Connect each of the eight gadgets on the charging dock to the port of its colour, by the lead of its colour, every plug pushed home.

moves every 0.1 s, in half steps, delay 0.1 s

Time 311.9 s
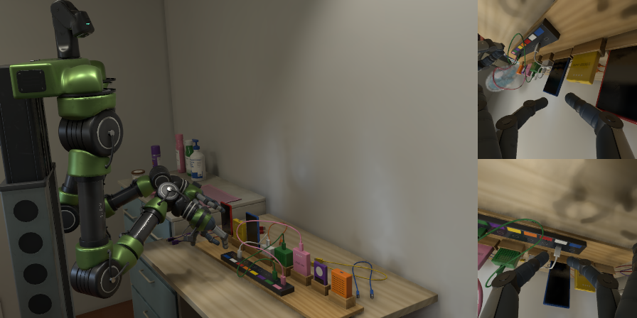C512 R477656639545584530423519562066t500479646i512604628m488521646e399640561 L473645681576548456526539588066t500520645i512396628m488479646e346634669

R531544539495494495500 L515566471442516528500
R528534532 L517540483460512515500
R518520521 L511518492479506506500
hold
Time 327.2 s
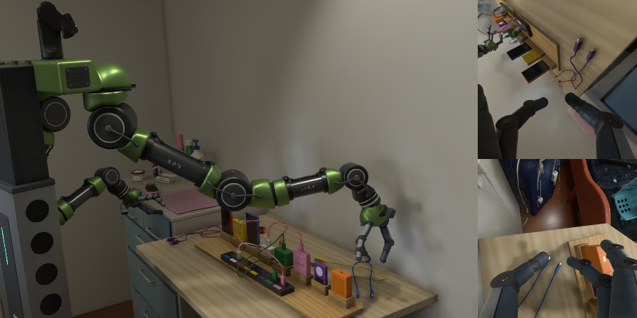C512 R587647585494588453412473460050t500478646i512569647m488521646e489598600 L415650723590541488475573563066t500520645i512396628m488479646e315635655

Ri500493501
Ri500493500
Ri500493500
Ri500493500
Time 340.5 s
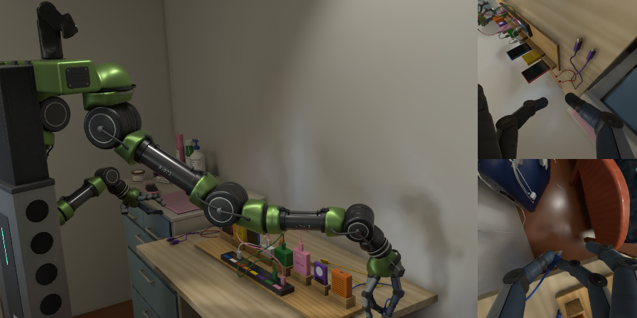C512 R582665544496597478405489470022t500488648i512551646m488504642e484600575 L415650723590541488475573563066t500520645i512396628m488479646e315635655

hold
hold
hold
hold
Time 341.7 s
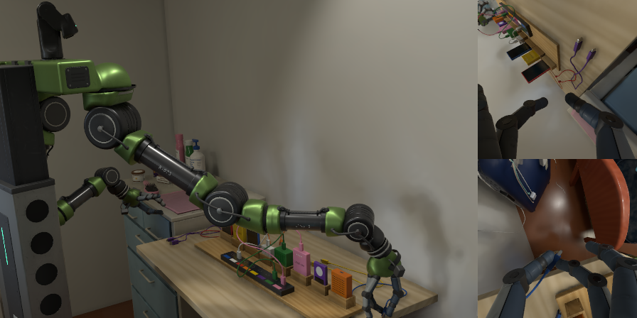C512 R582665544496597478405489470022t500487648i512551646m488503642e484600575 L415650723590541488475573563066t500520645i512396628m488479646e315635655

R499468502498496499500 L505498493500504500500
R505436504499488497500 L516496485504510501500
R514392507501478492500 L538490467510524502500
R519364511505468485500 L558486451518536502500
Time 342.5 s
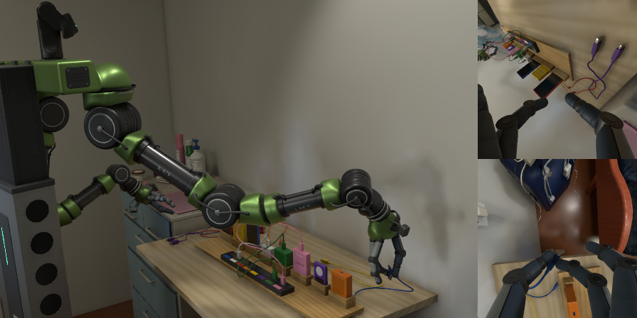C512 R587634547515598486415506448023t500487648i512551646m488503642e483600572 L430647711583547471494560579066t500520645i512396628m488479646e319639668

R508338531527470461500 L581468442539540497500
R503340533528470459500 L580466444538538495500
R499340538526470458500 L577466445537536492500
R494342540523470460500 L577464447537534492500
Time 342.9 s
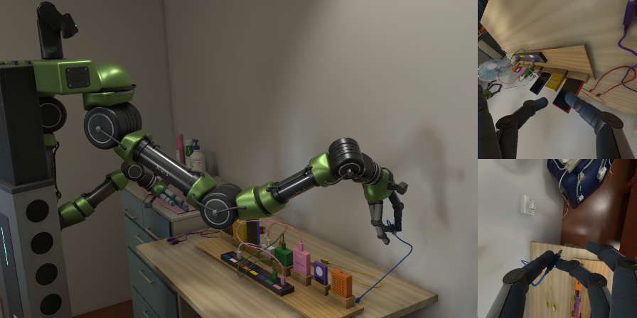C512 R589607553538592505430533436023t500487648i512551646m488503642e483598567 L444642701576554463515540590066t500520645i512396628m488479646e328640675

R491344543521472459500 L575462446535532492500
R485346546521472461500 L576460445533530491500
R480348550519470460500 L574458442531528490500
R476348553516468461500 L574456438529526489500
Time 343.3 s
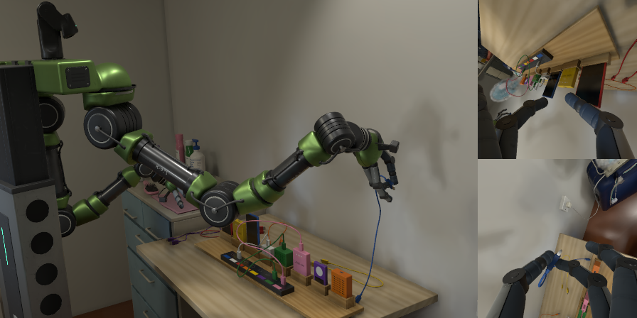C512 R588580561557579524452555432023t500487648i512551646m488503642e484595564 L458635692571559461534520592066t500520645i512396628m488479646e340640679

R471350555514468461500 L575454436529524489500
R466352558513468460500 L575452434528524489500
R461354560511468459500 L576448432526522488500
R458358563510468461500 L575446427526522488500
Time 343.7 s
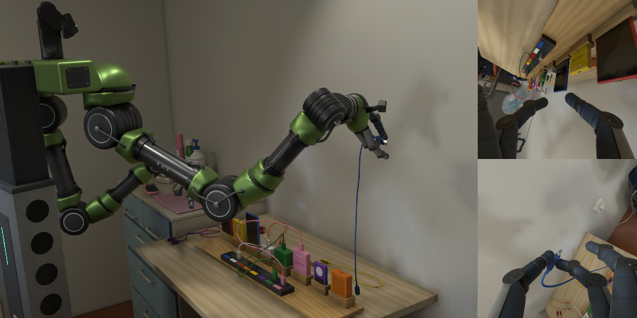C512 R584554571567562541480568430023t500487648i512551646m488503642e486590562 L472628680569561461548502588066t500520645i512396628m488479646e353639680

R454360568510468461500 L575444423526520488500
R451362571508466460500 L576442419524520487500
R446366572508464460500 L578436416521520489500
R443370575506464460500 L579434412521518489500
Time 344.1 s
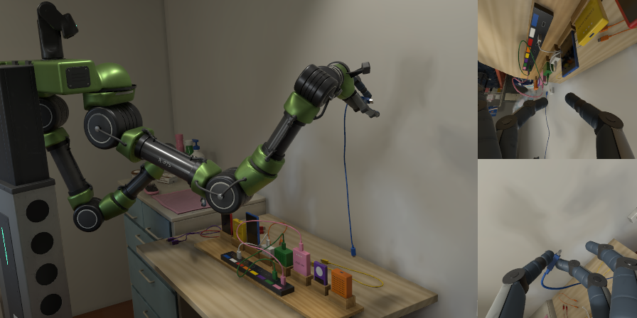C512 R577530583570543557510573432023t500487648i512551646m488503642e489584562 L485619667568563462558486580066t500520645i512396628m488479646e368635676

R438372577505464457500 L579428407521518490500
R434378580505462457500 L581426402519516490500
R429386583504462455500 L584420399516514491500
R429398585502460454500 L586420397515512493500
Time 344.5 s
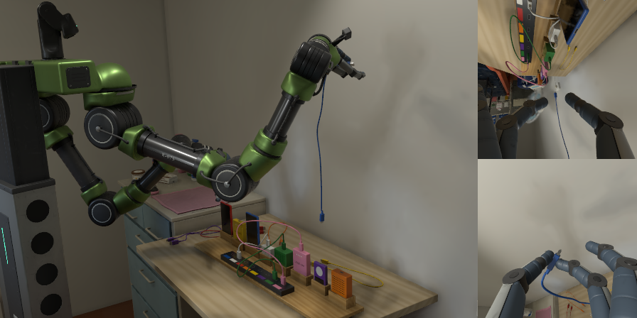C512 R567508597565525572541568440023t500487648i512551646m488503642e493576564 L500607651568563462565473571066t500520645i512396628m488479646e384626669

R431420577501462458500 L583422407512510496500
R439442569499464461500 L576430421509506499500
R451470552498472470500 L559446443504502499500
R465488536497480478500 L545462465
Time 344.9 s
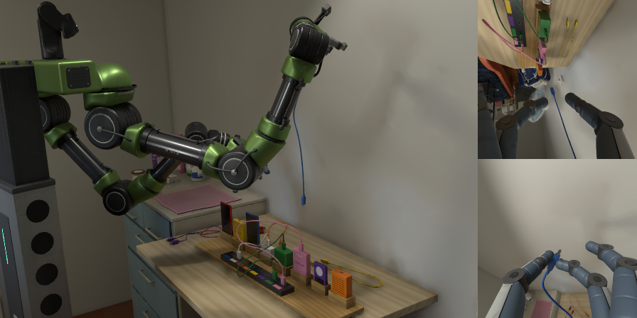C512 R556495610552510585569555452023t500487648i512551646m488503642e496572569 L514594635567565463568467565066t500520645i512396628m488479646e399614661

R478498520496488488500 L523480483500498500500
hold
R492498504 L501496498
hold
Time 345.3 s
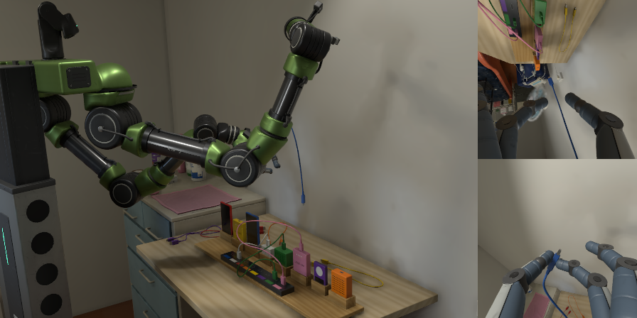C512 R553494614546508588576548456023t500487648i512551646m488504642e497571570 L519591632567565464568467566066t500520645i512396628m488479646e402610659

hold
hold
L496498501
hold
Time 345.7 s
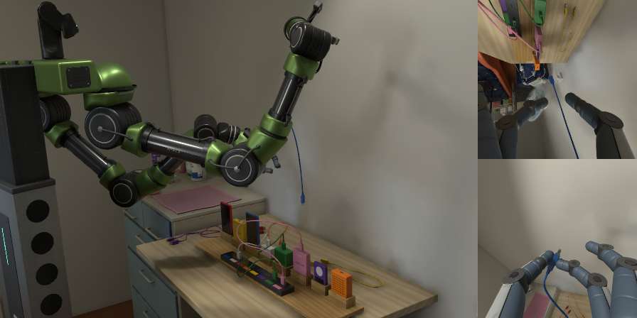C512 R553494614546508588576548456023t500487648i512551646m488504642e497571570 L519591632567565464568467566066t500520645i512396628m488479646e402610659

hold
hold
hold
hold
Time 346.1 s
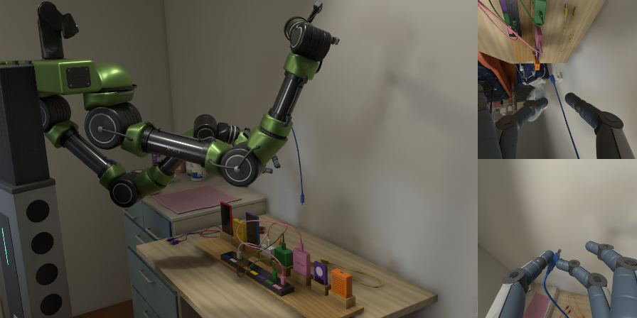C512 R553494614546508588576548456023t500487648i512551646m488504642e497571570 L519591632567565464568467566066t500520645i512396628m488479646e402610659

hold
hold
hold
hold
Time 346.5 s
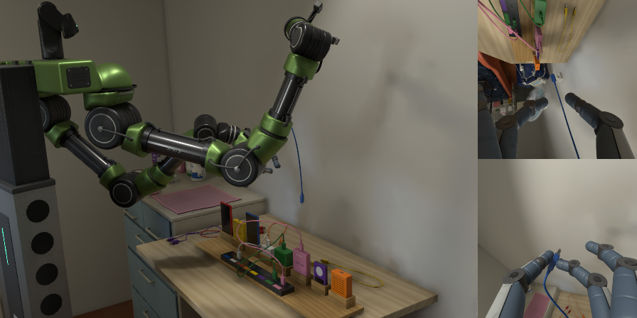C512 R553494614546508588576548456023t500487648i512551646m488504643e497571570 L519591632567565464568467566066t500520645i512396628m488479646e402610659

hold
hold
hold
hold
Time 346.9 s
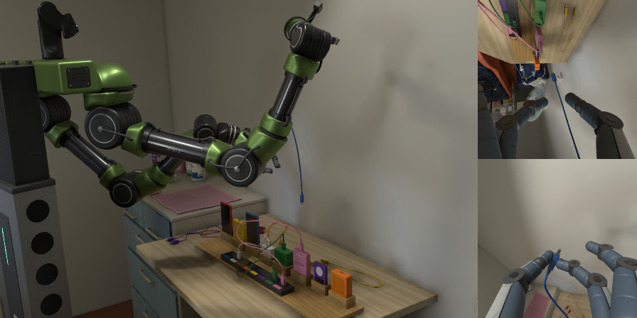C512 R553494614546508588576548456023t500487648i512551646m488504643e497571570 L519591632567565464568467566066t500520645i512396628m488479646e402610659

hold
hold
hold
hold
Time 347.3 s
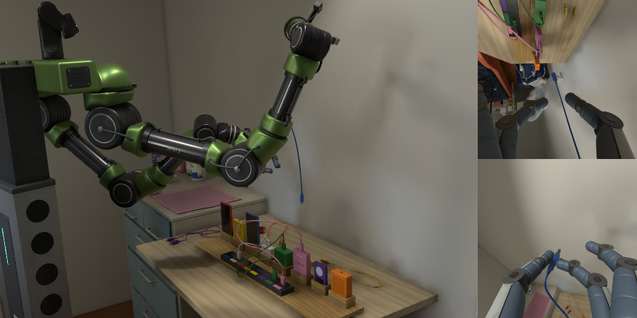C512 R553494614546508588576548456023t500487648i512551646m488504643e497571570 L519591632567565464568467566066t500520645i512396628m488479646e402610659

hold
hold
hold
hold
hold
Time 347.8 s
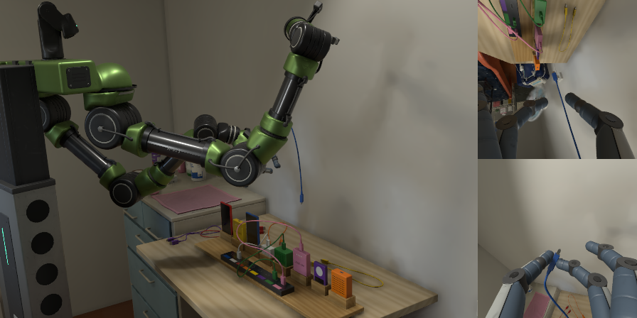C512 R553494614546508588576548456023t500487648i512551646m488504643e497571570 L519591632567565464568467566066t500520645i512396628m488479646e402610659

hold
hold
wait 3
L507510494507500509500
L517522487514500520500
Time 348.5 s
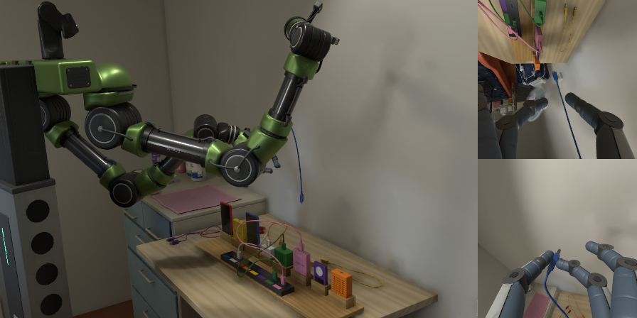C512 R553494614546508588576548456023t500487648i512551646m488504643e497571570 L519591632566566465568467566066t500520645i512396628m488479646e402610659

L528532481520500533500
L532536476524502541500
L530538475523502542500
L527540478522502540500
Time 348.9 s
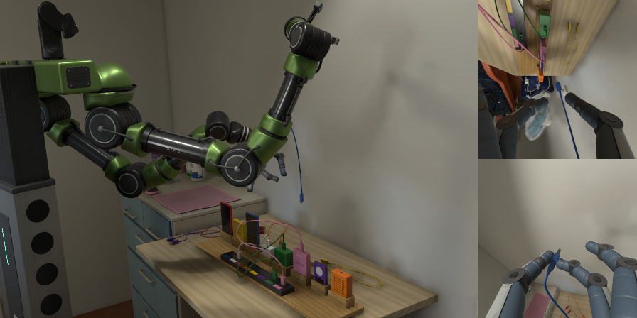C512 R553495614546508588576548456023t500487648i512551646m488504643e497571570 L525598628550583474575475561066t500520645i512396628m488479646e411597655

L524538481517500530500
L523534483511500521500
L521526484
L515516488502500505500
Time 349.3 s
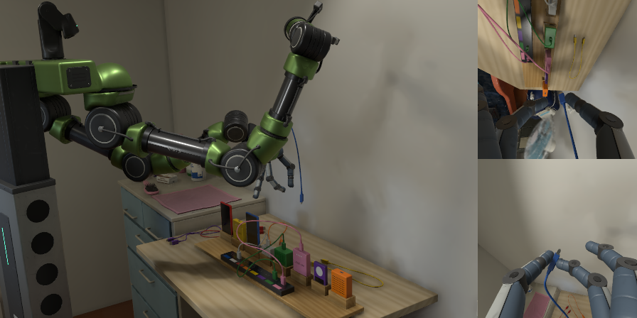C512 R553494614546508588576548456023t500487648i512551646m488504643e497571570 L530605625536591481578482559066t500520645i512396628m488479646e417585651

L507508494
hold
hold
hold
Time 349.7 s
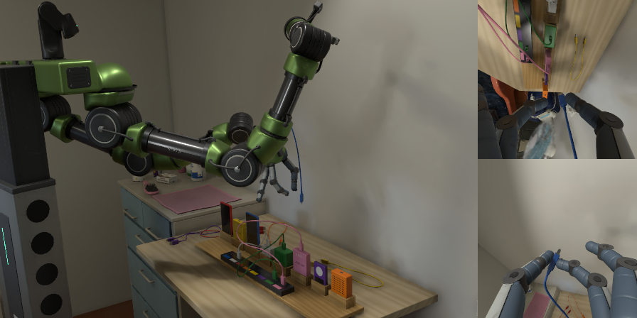C512 R553494614546508588576548456023t500487648i512551646m488504643e497571570 L531606624536591481578482559066t500520645i512396628m488479646e418582651

hold
hold
hold
L496496501
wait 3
R493498495500510500500 L501496504503512503500
R489498490500522500500 L503496510505526504500
R483498483501536498500 L503492514507538505500
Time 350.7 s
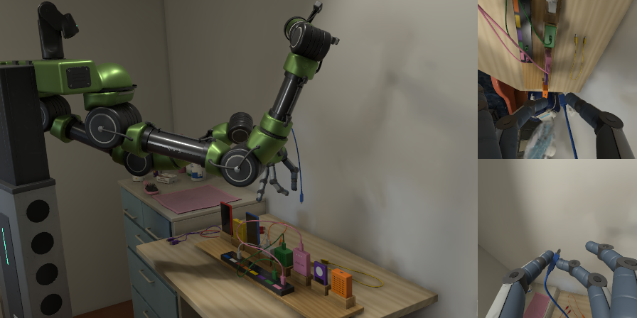C512 R553494614547508588575548455023t500487648i512551646m488504643e497572570 L531606624535592481579482558066t500520645i512396628m488479646e418582651

R480498480501544498500 L501492515505544504500
R479496482501544498500 L504494512504538501500
R480496484500538500500 L505496508503526499500
R486498491502524501500
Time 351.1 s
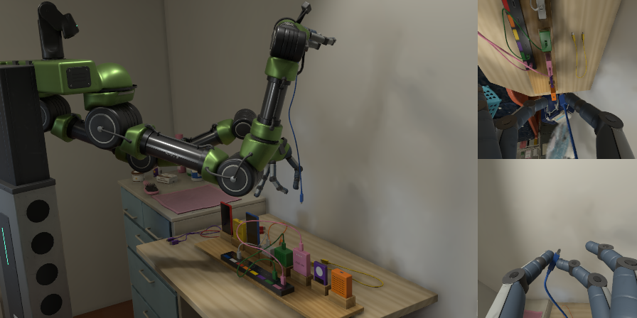C512 R550494610568508573561548437023t500487648i512551646m488504643e494579568 L532605627527593476592483536066t500520645i512396628m488479646e420580655

R491498495
L498498499498502499500
hold
hold
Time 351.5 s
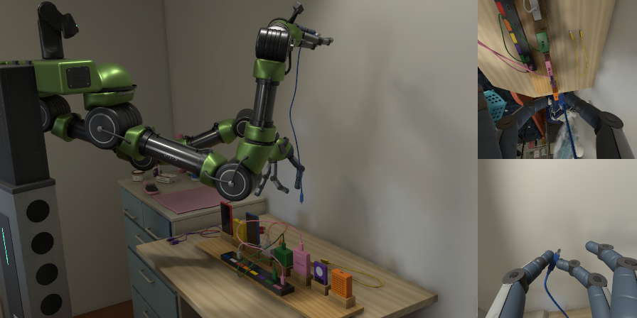C512 R550494609574508567556549433023t500487648i512551646m488504643e493580568 L533605627527593475593482532066t500520645i512396628m488479646e420579656

hold
hold
hold
R496498501 L494498500
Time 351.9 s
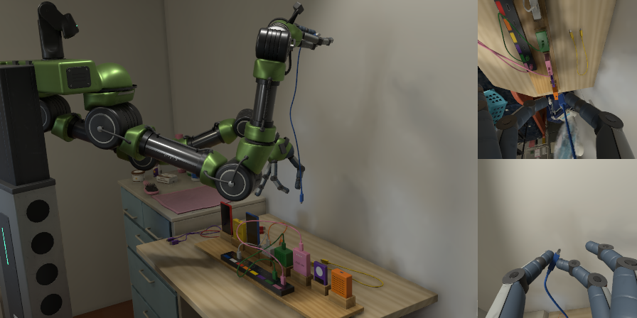C512 R550494609574508567556549433023t500487648i512551646m488504643e493580568 L533605627527593475593482532066t500520645i512396628m488479646e420579656

hold
hold
hold
hold
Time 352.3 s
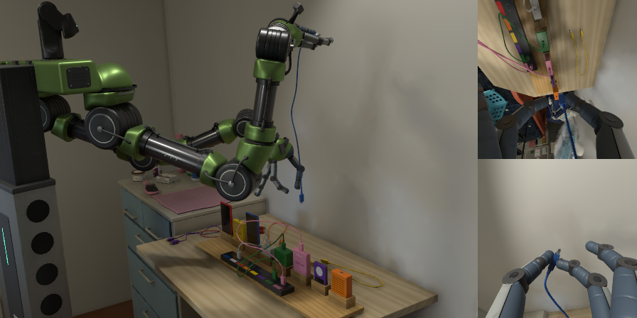C512 R550494609574508567556549433023t500487648i512551646m488504643e493580568 L533605627526593475593482532066t500520645i512396628m488479646e420580656

R494498500
hold
hold
R496498501
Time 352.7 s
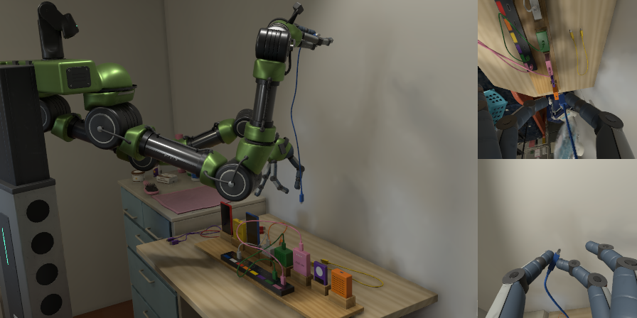C512 R550495609574508567556549433023t500487648i512551646m488504643e493580568 L533605627526593475593482532066t500520645i512396628m488479646e420580656

R496498501498500499500
hold
hold
hold
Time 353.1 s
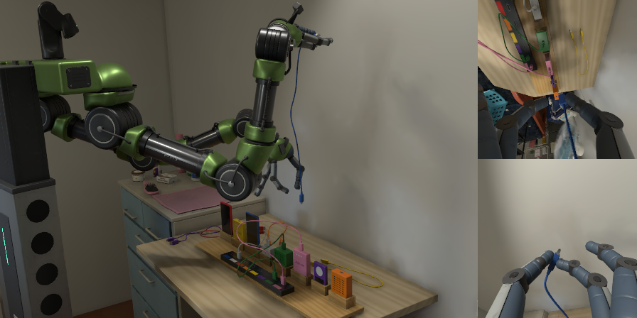C512 R550495609574508567556548433023t500487648i512551646m488504643e493580568 L533605627526593475593482532066t500520645i512396628m488479646e420580656

hold
hold
hold
hold
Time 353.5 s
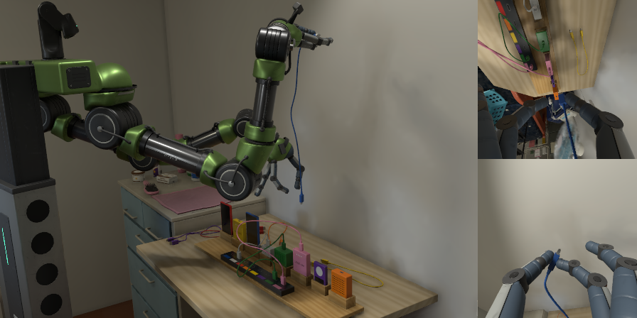C512 R550495609574508567556548433023t500487648i512551646m488504643e493580568 L533605627526593475593482532066t500520645i512396628m488479646e420580656

hold
hold
L505506491501494498500
L513514481501490496500
L518518475500486494500
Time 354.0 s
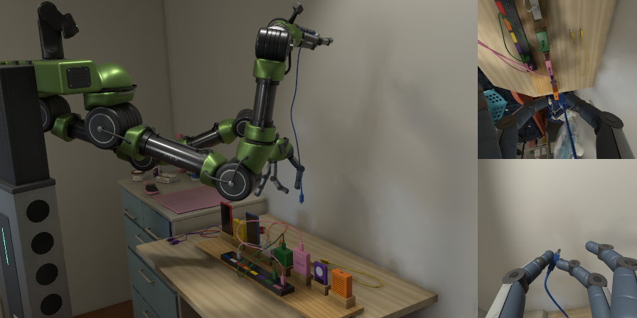C512 R550495609574508567556548433023t500487648i512551646m488504643e493580568 L533606627527593475593482533066t500520645i512396628m488479646e420579656

L520516475500486494500
L518514479
L515510482
L508506490
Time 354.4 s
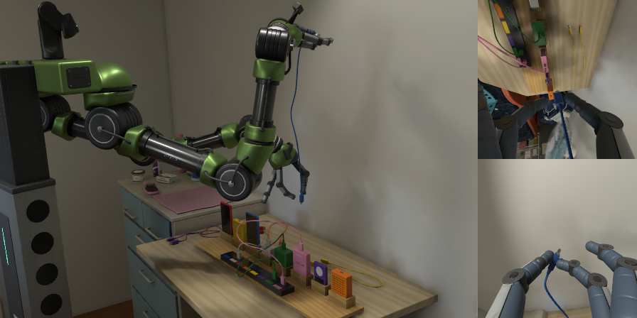C512 R550495609574508567556548433023t500487648i512551646m488504643e493580568 L538609622531592478589479540066t500520645i512396628m488479646e422571652

hold
hold
hold
hold
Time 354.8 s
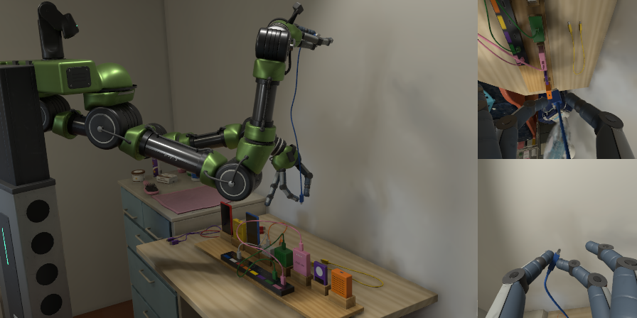C512 R550495609574508567556548433023t500487648i512551646m488504643e493580568 L539610621531592478589479540066t500520645i512396628m488479646e422569651

hold
hold
L493498502
hold
hold
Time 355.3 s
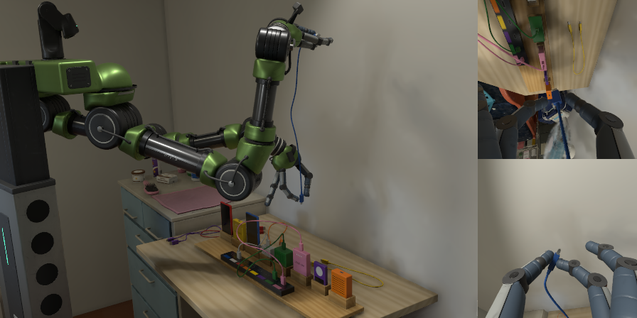C512 R550495609574508567556548433023t500487648i512551646m488504643e493580568 L539610621531592478589479540066t500520645i512396628m488479646e422569652

hold
Lt500492500m500510500
Lm500522491
Lm500522490
Lm500520489
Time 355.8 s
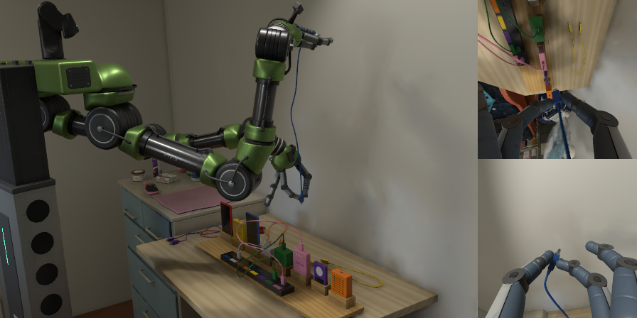C512 R550495609574508567556548433023t500487648i512551646m488504643e493580568 L539610621531592478589479540055t500516646i512396628m488492642e422569652

Lt500494499m500520487
Lt500490498m500520487
Lt500485496m500520487
Lt500479493m500519487
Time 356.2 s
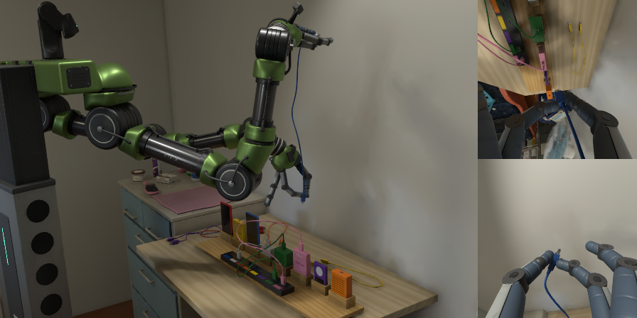C512 R550495609574508567556548433023t500487648i512551646m488504643e493580568 L539610621531592478589479540055t500518648i512396628m488496640e422569652

Lt500475490
Lt500472486m500520486
hold
hold
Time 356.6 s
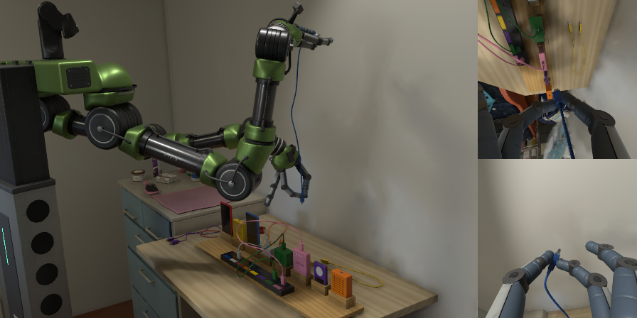C512 R550495609574508567556548433023t500487648i512551646m488504643e493580568 L539610621531592478589479540052t500513646i512396628m488492641e422569652

hold
hold
hold
hold
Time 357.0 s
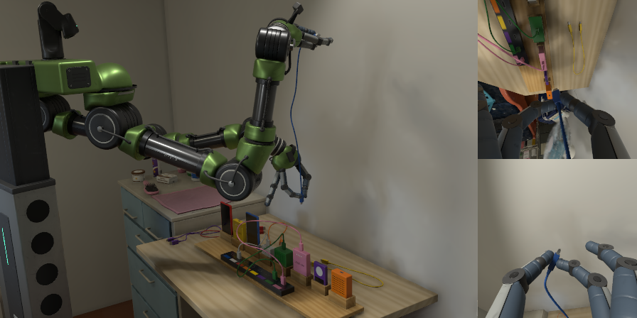C512 R550495609574508567556548433023t500487648i512551646m488504643e493580568 L539610621531592478589479540051t500512645i512396628m488491641e422569652

hold
hold
hold
hold
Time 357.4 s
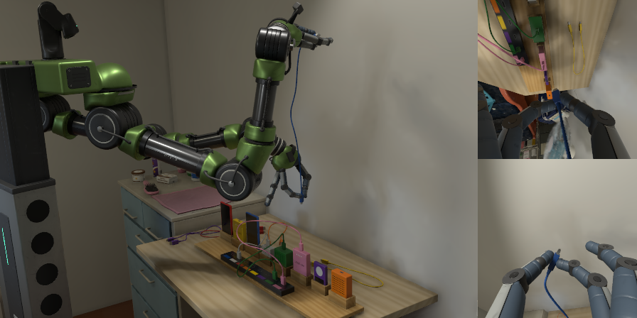C512 R550495609574508567556548433023t500487648i512551646m488504643e493580568 L539610621531592478589479540051t500512645i512396628m488491641e422569652

R494526511497496501500 L485500512503494503500
R489558524494492504500 L476502525506484507500
R481596546491482512500 L455508558510462512500
R475620563487472519500 L438510588513440516500
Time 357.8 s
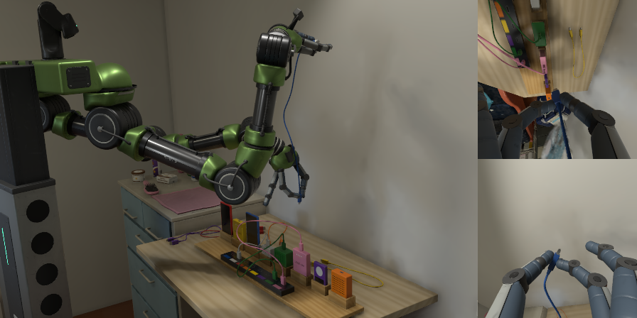C512 R549503613570512570558548434023t500487648i512551646m488504643e491586571 L536611625530594483586481547051t500512645i512396628m488491641e421573652

R468636569484462526500 L419514606513424516500
R464642570485456531500 L409516609512418513500
R461644565486454531500 L403520597511420510500
R461646565490454533500 L401522583510426508500
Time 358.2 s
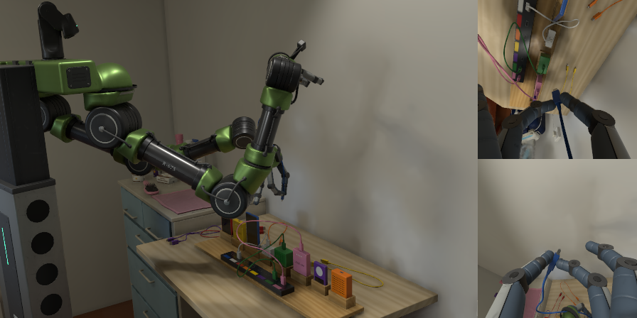C512 R544524623552526581563552443023t500487648i512551646m488504643e488594576 L524613641526596500563483576051t500512645i512396628m488491641e418582652

R461646565492454533500 L406522566511434506500
R463646567494456534500 L412522555509440503500
R461646571496458535500 L424520545509448499500t500501500
R459646572495460537500 L436520536510454497500
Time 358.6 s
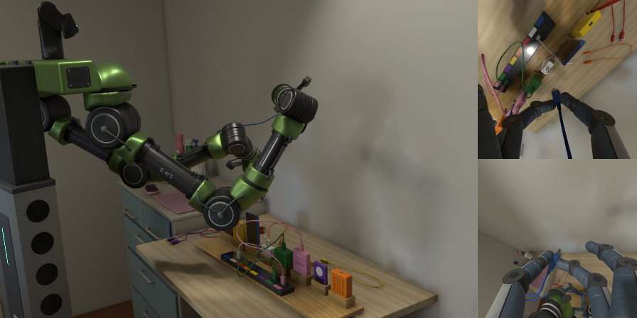C512 R536554636519537591565564460023t500487648i512551646m488504643e480608587 L507618654521597515527479594052t500513646i512396628m488492641e412595654

R456644573497462537500 L447520529508460496500
R452642572499464538500 L456518527508464495500t500491497
R450642573498466540500 L470516525507470492500t500481494
R444642571498468540500 L478516524508472490500t500473490
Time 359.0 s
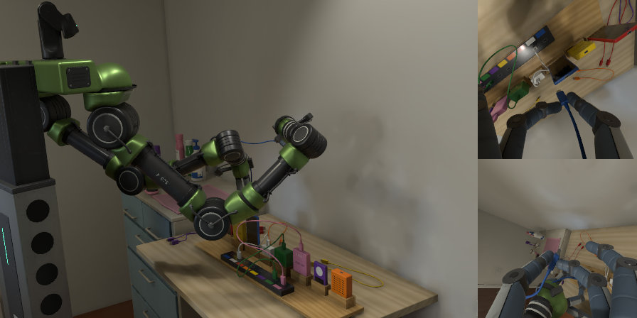C512 R528579649490539592557578473023t500487648i512551646m488504643e471618595 L500621659521595524505475597057t500522648i512396628m488500637e409600654

R438640571498472540500 L487516525507476488500
R433638567498474540500 L493516525507478488500
R431626560496478539500 L500520523507482488500t500490496
R435612549496480535500 L503522520505486487500t500488495
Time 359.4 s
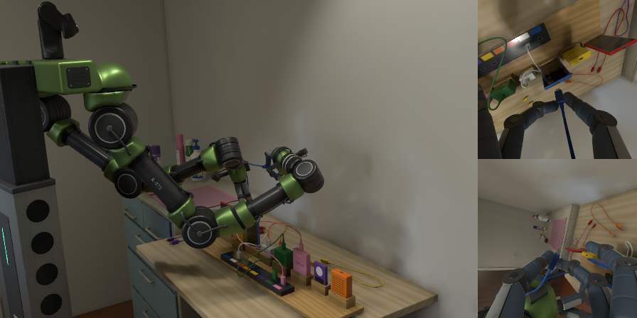C512 R519600660469535588542588479023t500487648i512551646m488504643e463624600 L499624663523593530491471595054t500516647i512396628m488495639e408601655

R446584536497486526500 L505526517504490489500t500484493
R461558524498490518500 L504526512503494492500t500479490
R476530513 L502518507501496496500t500474487
L499510502t500471485
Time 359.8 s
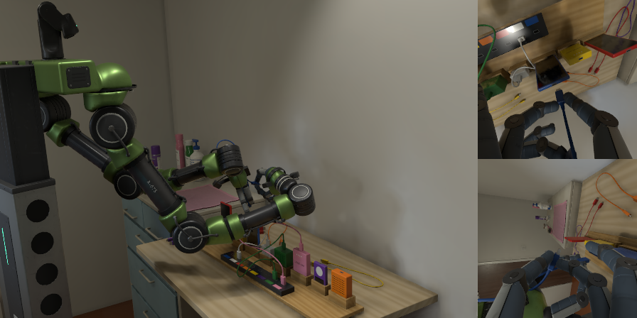C512 R510615666456531584529594481023t500487648i512551646m488504643e455629603 L500629666527590534484470594054t500516646i512396628m488495639e407603656

R496502501
hold
hold
hold
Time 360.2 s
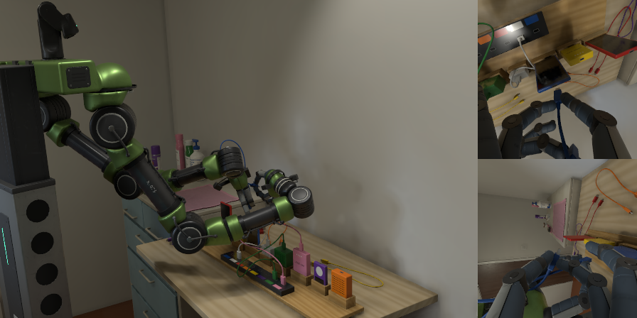C512 R509615666456531584529594481023t500487648i512551646m488504643e454629603 L500629666527590534483470594052t500513645i512396628m488492640e407603656

hold
hold
L500498500
R498498499
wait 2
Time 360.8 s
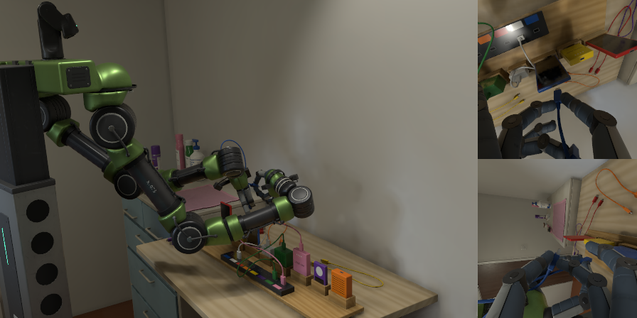C512 R510615666456531584529594481023t500487648i512551646m488504643e455629603 L501630666527590534483470594052t500513645i512396628m488492640e407602655

hold
hold
hold
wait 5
Ri500511500m500498500
